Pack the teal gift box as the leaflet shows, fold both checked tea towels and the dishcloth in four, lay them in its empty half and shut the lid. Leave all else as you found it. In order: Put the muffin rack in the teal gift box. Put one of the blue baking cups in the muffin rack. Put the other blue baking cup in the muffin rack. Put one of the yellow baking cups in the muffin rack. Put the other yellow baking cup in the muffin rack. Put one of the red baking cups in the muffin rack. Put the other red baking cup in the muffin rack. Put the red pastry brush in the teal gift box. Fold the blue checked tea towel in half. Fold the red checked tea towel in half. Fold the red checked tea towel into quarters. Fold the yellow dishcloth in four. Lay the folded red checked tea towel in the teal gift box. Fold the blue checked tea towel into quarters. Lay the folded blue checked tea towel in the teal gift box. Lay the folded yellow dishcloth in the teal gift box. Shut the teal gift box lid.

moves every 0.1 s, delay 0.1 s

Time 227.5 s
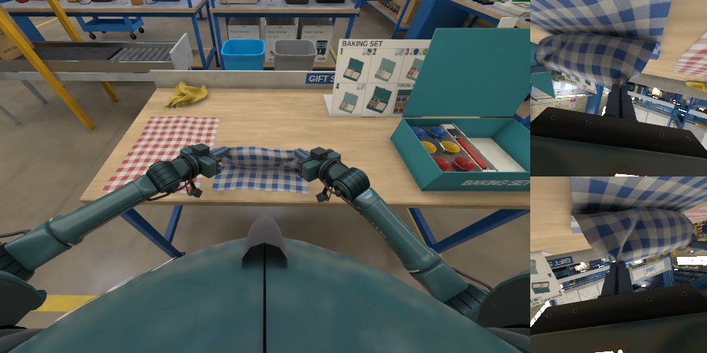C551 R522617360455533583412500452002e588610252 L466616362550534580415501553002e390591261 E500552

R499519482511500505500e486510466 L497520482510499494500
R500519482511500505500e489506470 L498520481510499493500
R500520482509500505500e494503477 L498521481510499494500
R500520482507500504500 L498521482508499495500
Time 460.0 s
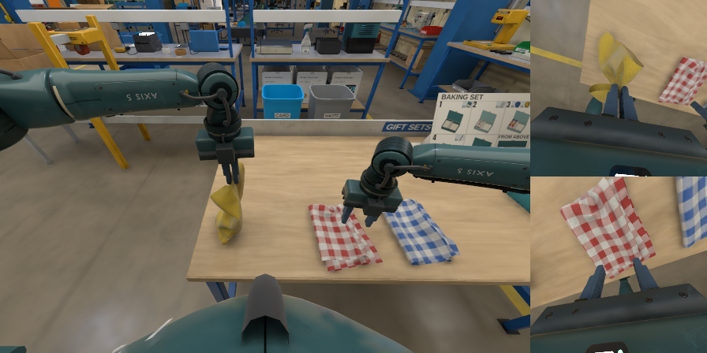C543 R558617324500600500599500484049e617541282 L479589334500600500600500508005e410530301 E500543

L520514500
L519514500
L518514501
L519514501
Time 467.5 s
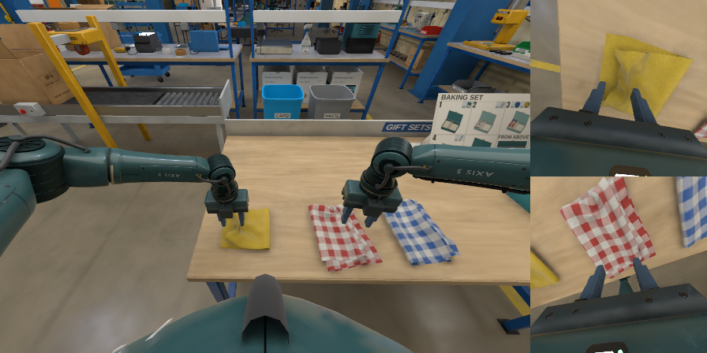C543 R558618324500600500599500484049e617542282 L472633335502600500600498502045e409550302 E500543

L500478500
L500486500
L500493500
hold
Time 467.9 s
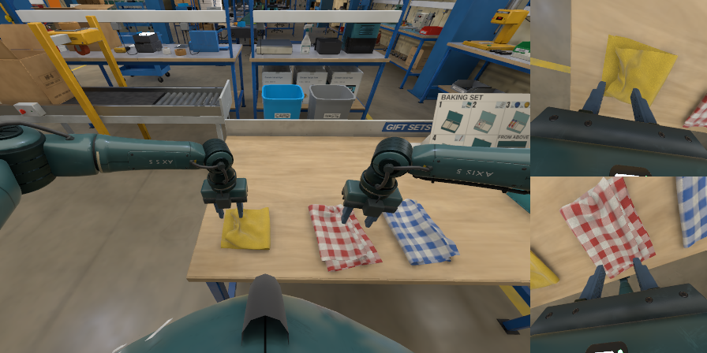C543 R558618324500600500599500484049e617542282 L472625335502600500600498502045e408547302 E500543

hold
R492502493500498500500 L506499510500499499503
R483504485500496500500 L513498521500499499505
R474506479500494500500 L521499528500499499500
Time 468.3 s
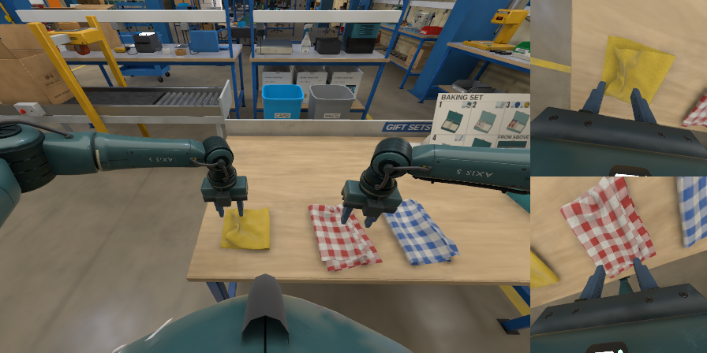C543 R557618323500600500599500485049e617542282 L473624337503600500600497503048e409547302 E500543

R467507477499494500503 L527499529500499499500
R463507481499493500500 L532500524501499499500
R462507487500494500500 L535503516501499499500
R461506492500496500500 L530505509
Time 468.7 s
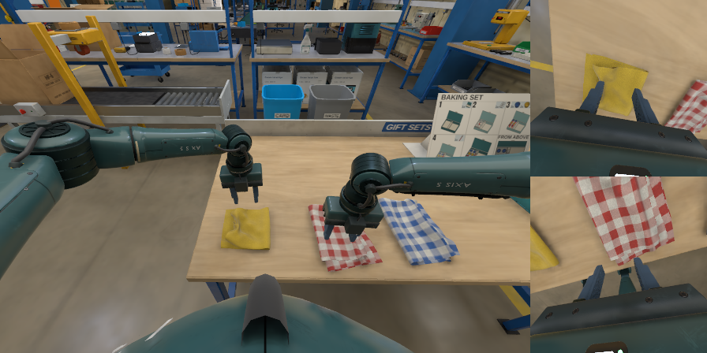C543 R543621314500600500600500495052e611543289 L484624349504600500600496504050e423549307 E500543

R460506495500497499500e467501527 L522505504
R459505498500498499500 L511503502
R458505498500498499500
R458505497500498499500 L500500500
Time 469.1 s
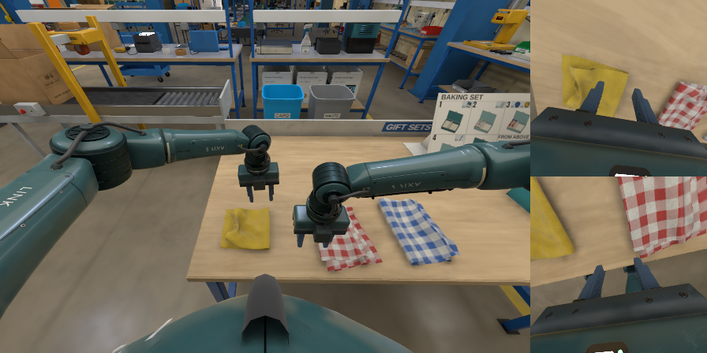C543 R526623311502600500600498500052e596545300 L494626351504600500600496504050e433551309 E500543

R457505497500498499500
R457504498500498499500
R458504498500498499500
R466503499
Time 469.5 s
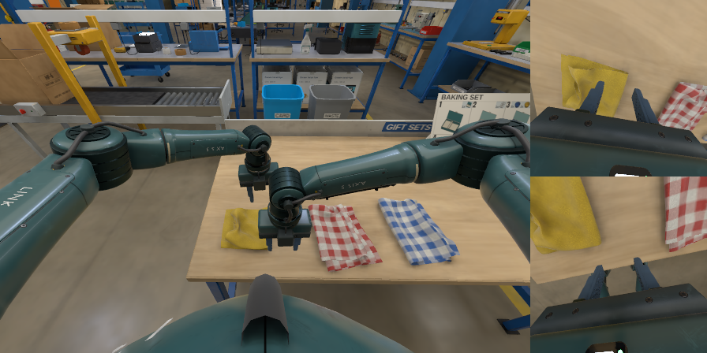C543 R507625310504600500600496503052e577548308 L494626351504600501600496504050e432551309 E500543

R476502499500499500500
R488501499
hold
hold
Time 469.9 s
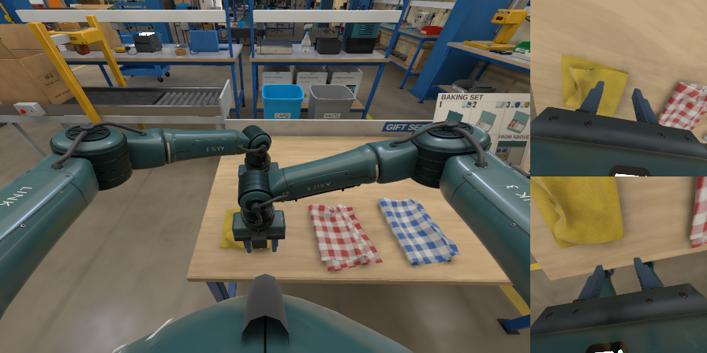C543 R496626309505600500600495504052e566550310 L494626351504600501600496504050e432551309 E500543

hold
B500497500
B500492500
B501486500
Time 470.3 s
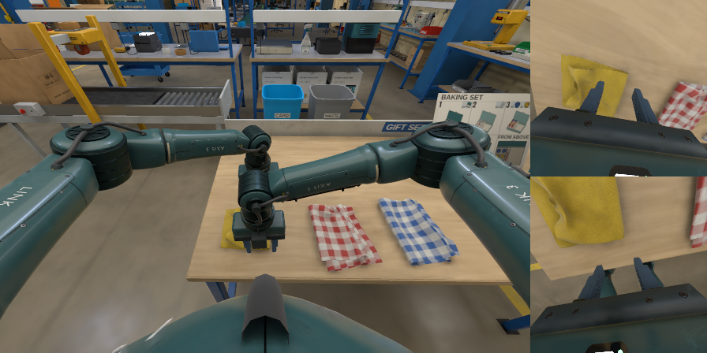C543 R496626309505600500600495504052e567550310 L495626351505600501600495504050e433551309 E500543

B501481500
B501476501
B501472501
B502469501
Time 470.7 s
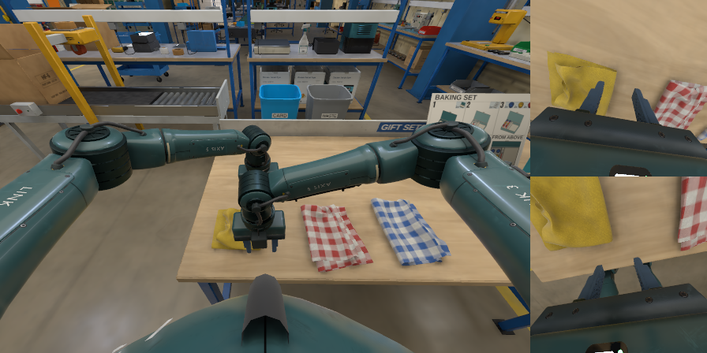C543 R496626309505600500600495504052e566550310 L494626351505600501600495504050e433551309 E500543

B502466501
B502465501
B502465500
B502465500
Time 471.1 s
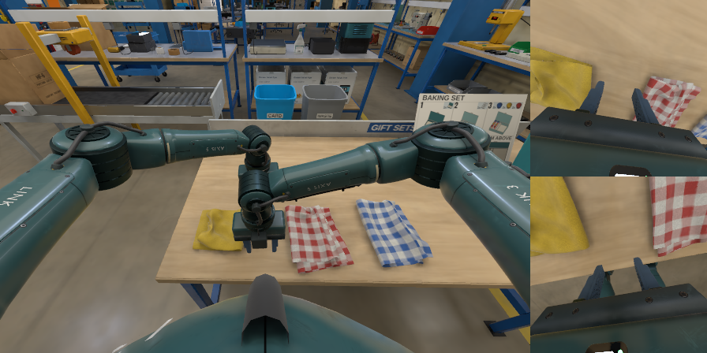C543 R496626309505600500600495504052e566550310 L494626351504600501600495504050e432551309 E500543

B502465501
B501468501
B501471501
B501475501
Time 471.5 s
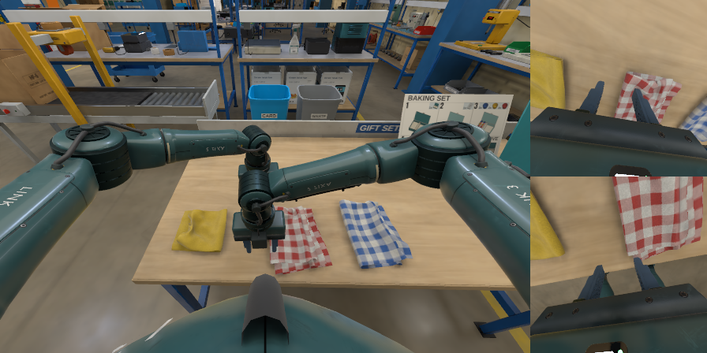C543 R496626309504600500600496504052e566550310 L494626351504600501600496504050e432551309 E500543

B501479500
B501485500
B501490500
hold
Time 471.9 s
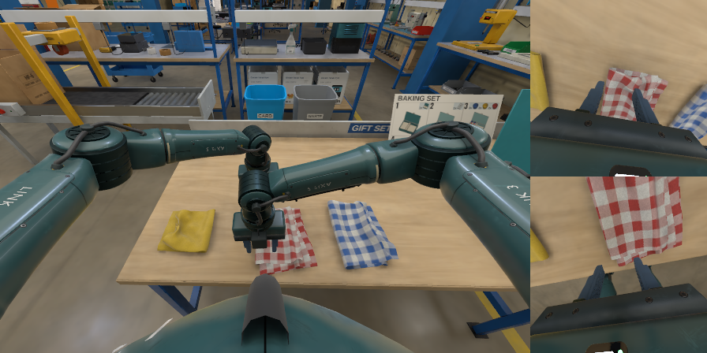C543 R496626309504600500600496504052e566550310 L494626351504600501600496504050e432551309 E500543

hold
hold
hold
hold
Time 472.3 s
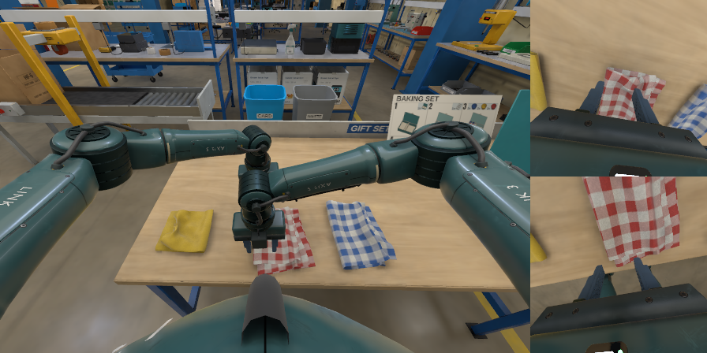C543 R496626309505600500600495504052e566550310 L494626351504600501600495504050e433551309 E500543

R500506501 L498506500500500500503
R499512501500500500503 L496512500
R499519501 L495518501
R499522502 L496522501
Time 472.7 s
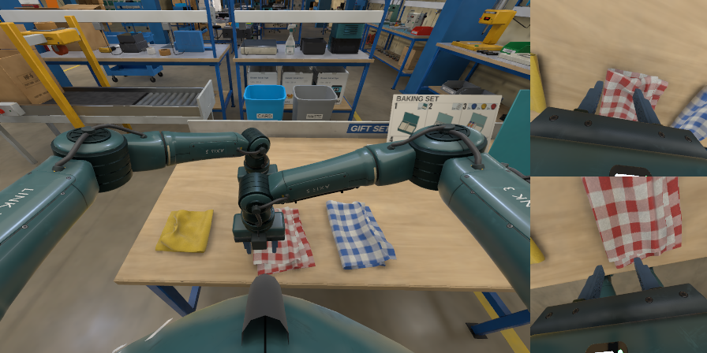C543 R496629310505600500600495504056e566552310 L494628351504600501600496504053e432553309 E500543

R499524501 L498525500
R500524501 L499524500
R500519500 L500519500
R500513500 L501513500
